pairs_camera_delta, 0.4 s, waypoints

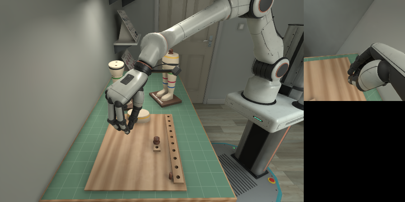R -85 89 540, -6 89 45, -72 27 -64, 0, tips 22 56 176, 34 77 178, 9 76 177, -14 58 81, -31 59 73. Base. Camera 492, 1 -87 -50

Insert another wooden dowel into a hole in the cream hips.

position x=-23 y=-91 z=+48 rotation rx=+0.1 ry=+10.1 rz=+5.7 thumb thumb_x=+1 thumb_y=+8 thumb_z=-3 index index_x=-1 index_y=-5 index_z=-2 middle middle_x=+0 middle_y=-4 middle_z=-2 ring ring_x=-1 ring_y=+2 ring_z=-2 little little_x=+0 little_y=+0 little_z=-1 | base forward=+0 left=+0 turn_left=+0.0
